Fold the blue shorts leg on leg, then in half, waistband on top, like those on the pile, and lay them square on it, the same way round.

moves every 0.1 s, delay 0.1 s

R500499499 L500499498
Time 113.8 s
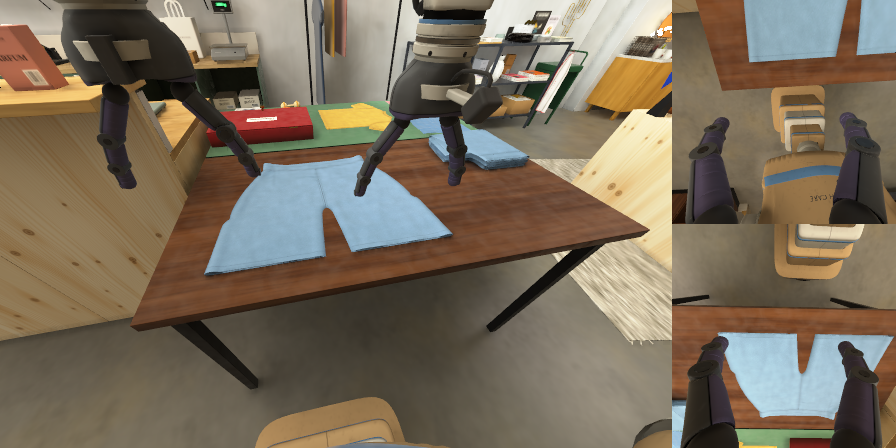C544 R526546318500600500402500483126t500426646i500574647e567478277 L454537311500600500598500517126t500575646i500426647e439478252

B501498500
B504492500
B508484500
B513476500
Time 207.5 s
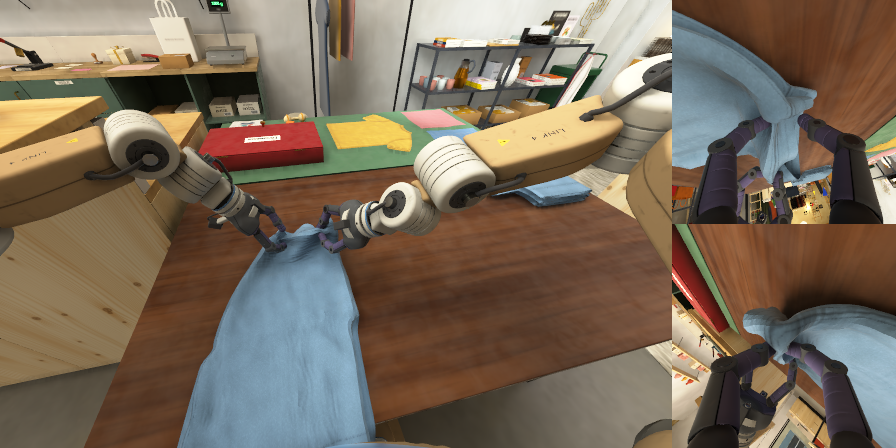C544 R492592337442567546514564424003t500487644i500506642e583520308 L467600342542587525483481597033t500525646i500476647e403536283

L499498503495500500500i500496500
L499496503497500500500t500505500i500495500
L499495503498500500500i500496500
L498495503498499500500t500505500i500495500
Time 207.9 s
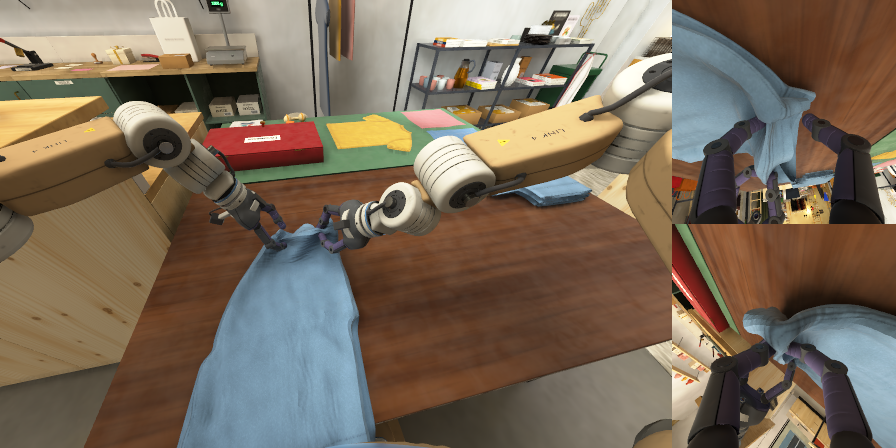C544 R492592337442567546514564424003t500487644i500506642e583520308 L467599343542589519483487598043t500531646i500471647e408534285

L498495503497499500500i500496500
L498495503497500500500t500505500i500495500
L499495503498500500500i500496500
L499495503498500501500t500505500i500495500
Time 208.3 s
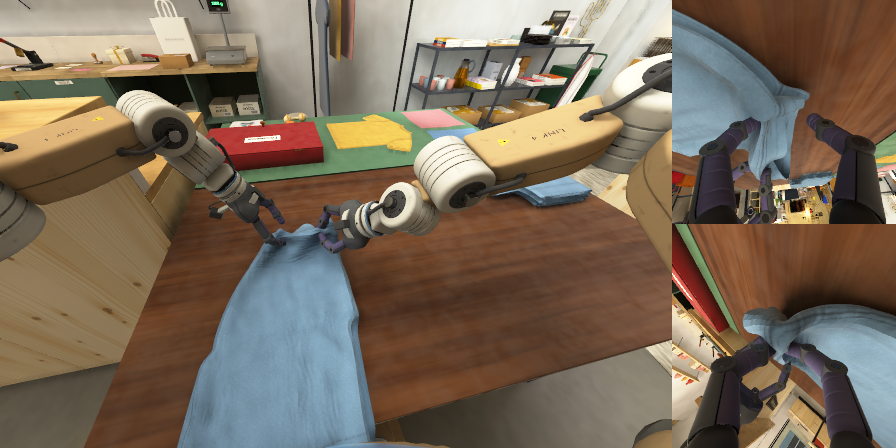C544 R492592337442567546514564424003t500487644i500506642e583520308 L466598345542589515483492598054t500536646i500465647e413532286

L498495503497500501500t500504500i500495500
L499495503497500500500t500505500i500494500
L499496502498500500500t500504500
L498496501498500500500t500505500i500495500e521496501
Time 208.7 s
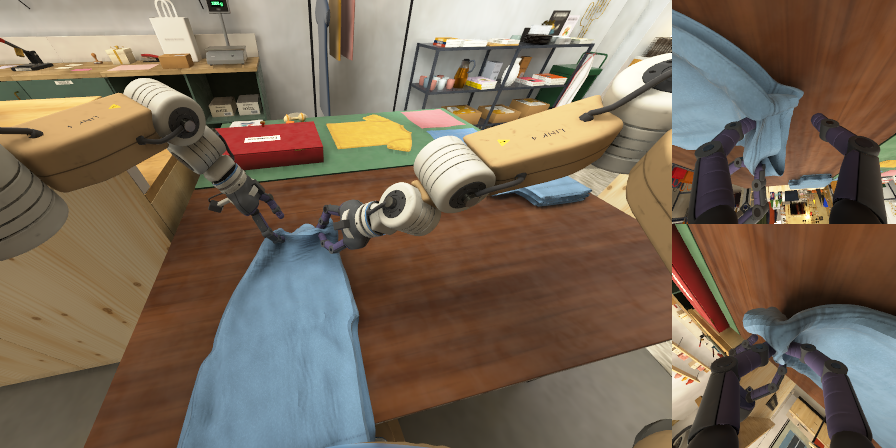C544 R491592337442567546514564424003t500487644i500506642e583520308 L465596347542590511483496598065t500541646i500459647e420529287

L498496501497500500500t500504500i500496500e526497501
L498494502e527500501
L499495500499500501500e519501500
L500497498
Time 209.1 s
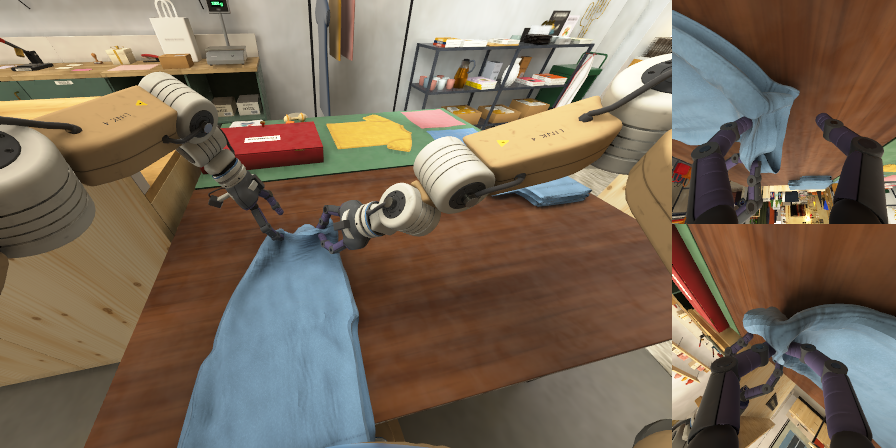C544 R491592337442567546514564424003t500487644i500506642e583520308 L465595349542590508483499599075t500546646i500454647e430528287

hold
hold
hold
hold
L499499496
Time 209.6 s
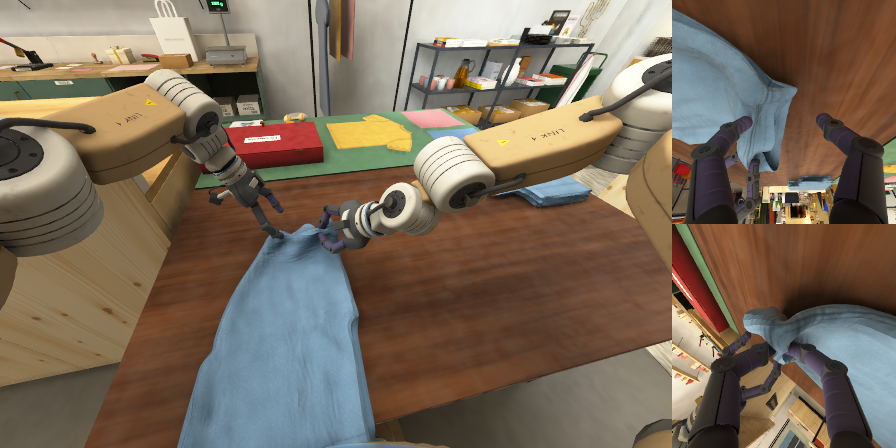C544 R491592337442567546514564424003t500487644i500506642e583520308 L465594350541591507483500599076t500546646i500454647e432528287

L499499494
hold
hold
hold
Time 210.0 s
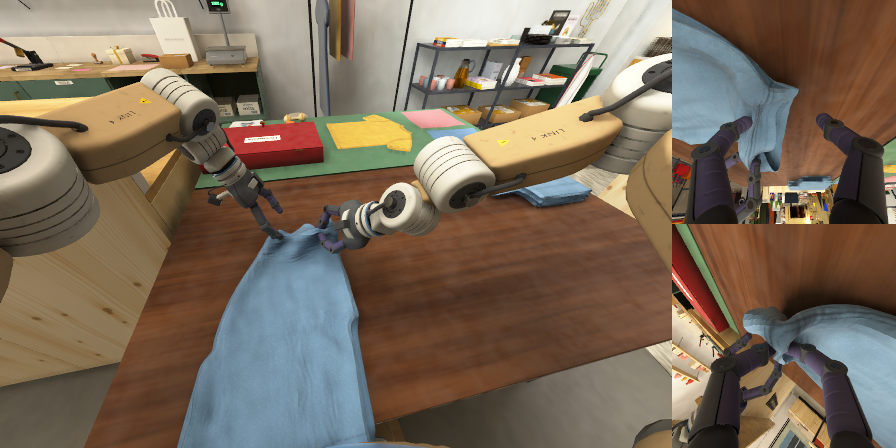C544 R491592337442567546514564424003t500487644i500506642e583520308 L465594349541591507483500599076t500546646i500454647e430528287

L501503495
L502506494
L503508493e489504501
L503508492
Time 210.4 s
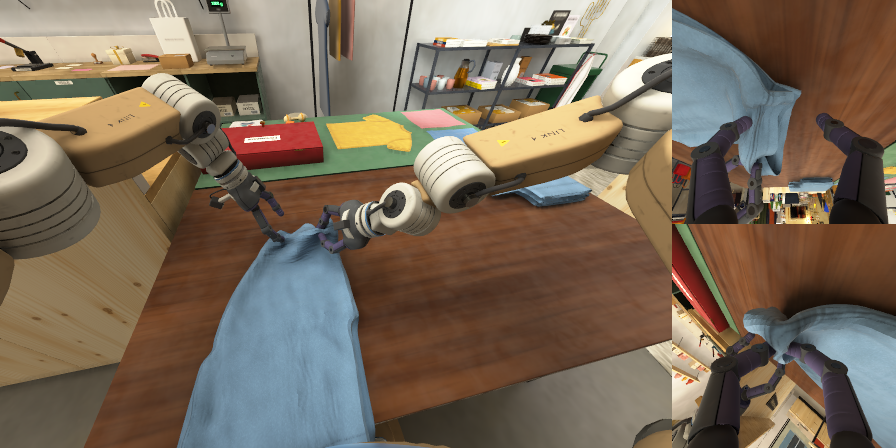C544 R491592337442567546514564424003t500487644i500506642e583520308 L465596348541591507483500599076t500546646i500454647e429528287

L503510492500499499500
L503511494
L502512495
L502512496
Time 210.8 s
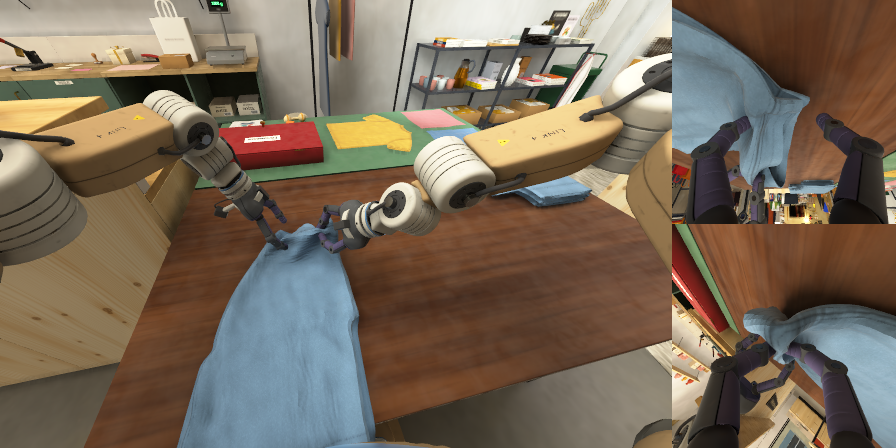C544 R492592337442567546514564424003t500487644i500506642e583520308 L467601347542591508482500598076t500546646i500454647e423531287

L501512496
L501511497
L500509497
L500507497
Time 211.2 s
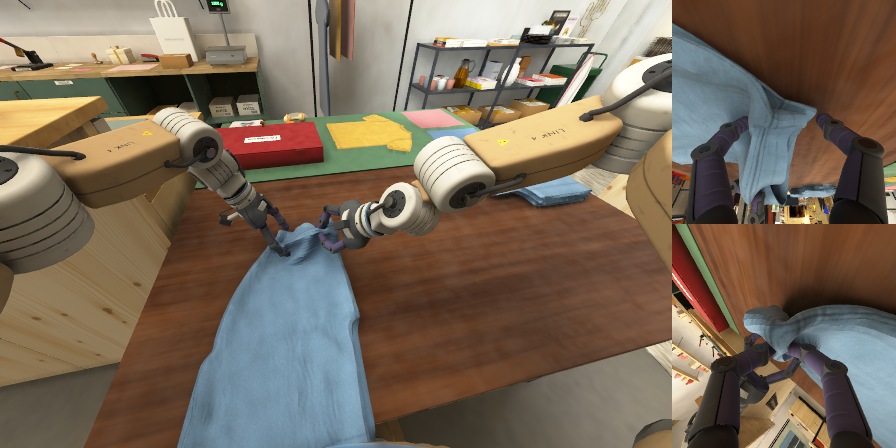C544 R491592337442567546514564424003t500487644i500506642e583520308 L467607346542591508482500598076t500546646i500454647e423534288

L500504497
hold
hold
hold
Lt500499500i500501500
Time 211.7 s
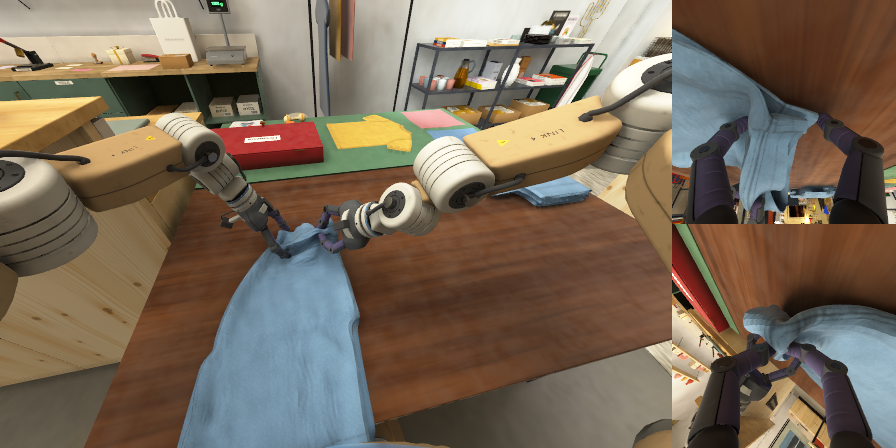C544 R491592337442567546514564424003t500487644i500506642e583520308 L468608346542590507482500598075t500546646i500454646e423535288

L499501497t500497500i500505500
Lt500491499i500513499
L500501496t500495500i500508500
L500501496t500485498i500523497
L499501496t500477495i500534492
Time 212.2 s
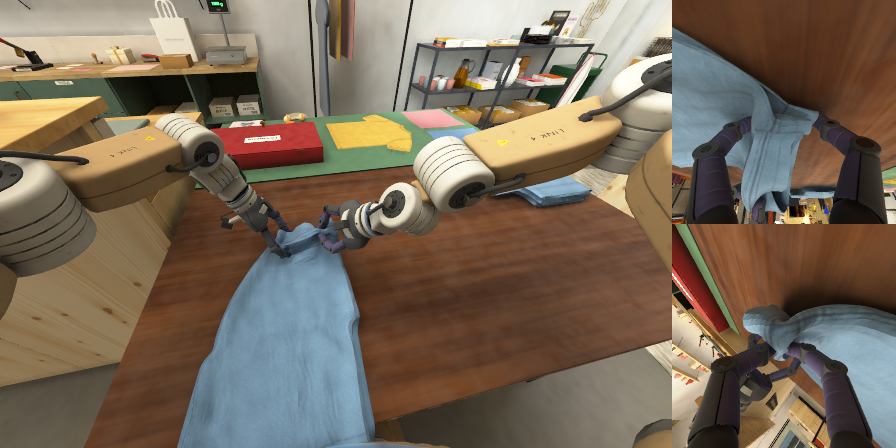C544 R491592337442567546514564424003t500487644i500506642e583520308 L468608345542590507482501598063t500540646i500460646e422536288

Lt500484497i500525495
L499500497t500494499i500512498
L500499496t500503502i500498502
Lt500512503i500485505
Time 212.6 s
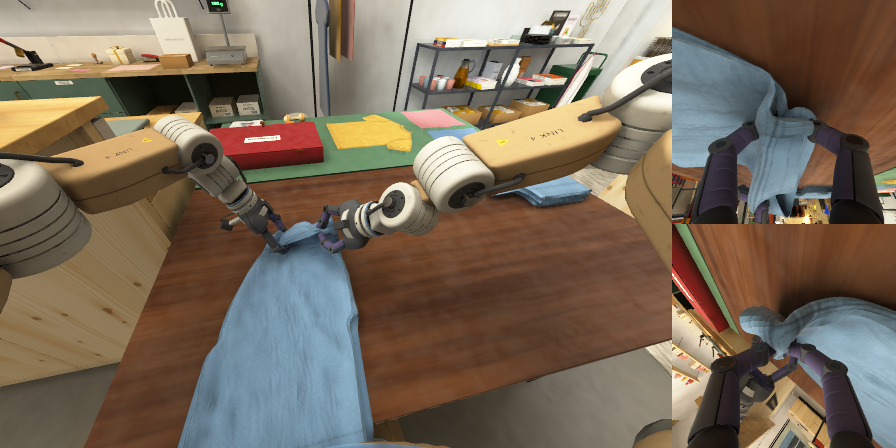C544 R491592337442567546514564424003t500487644i500506642e583520308 L468609345542590507482500598022t500522643i500484642e420536288

L499499496t500509503i500486505
L500499495t500508502i500484504
L500500495t500500501
L500501495t500498500i500490502
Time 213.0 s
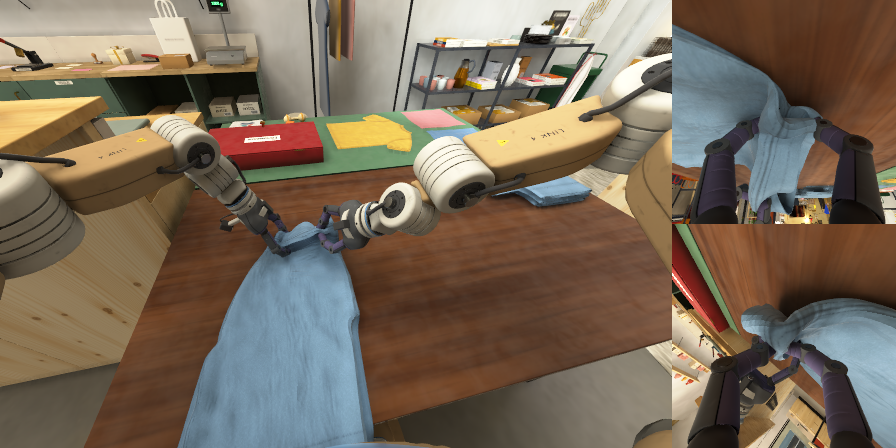C544 R491592337442567546514564424003t500487644i500506642e583520308 L468608344542590508482500598042t500533646i500474646e419536287

L500502495i500495501
L500502495t500495499i500504500
L500501495t500489497i500515497
L499501495t500480494i500528491
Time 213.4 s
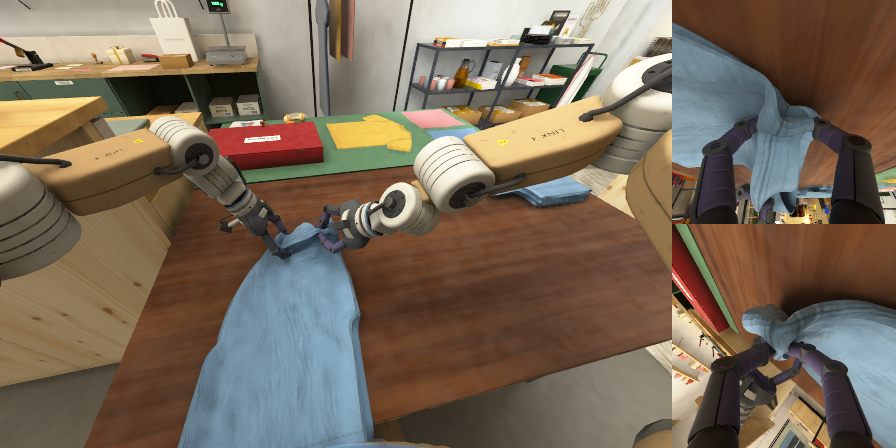C544 R491592337442567546514564424003t500487644i500506642e583520308 L468608343542590508482500598041t500530646i500472646e417536287

L499501496t500475491i500535485
L500500496t500480493
L500500496t500491498i500512497
L499501496t500494499i500509498
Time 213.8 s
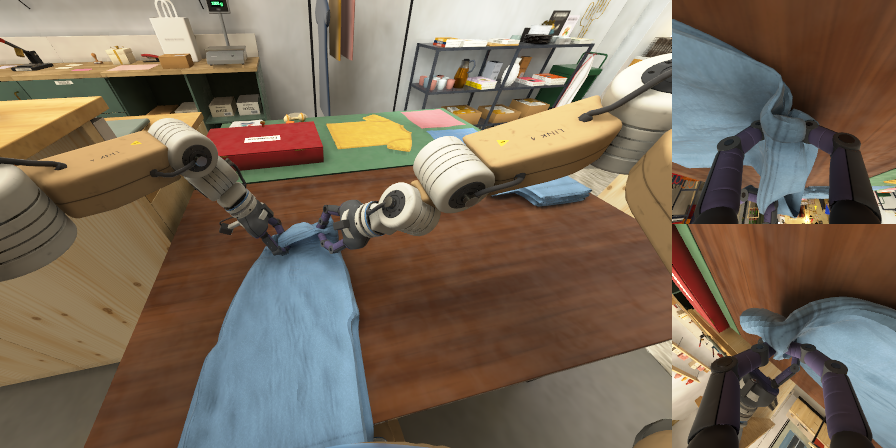C544 R491592337442567546514564424003t500487644i500506642e583520308 L468609342542590507482500598002t500512641i500494639e416536287

L500501496t500500501i500500502
L500501496t500505503i500490505
L500501496t500507503i500490506
L500501495t500502501i500496503
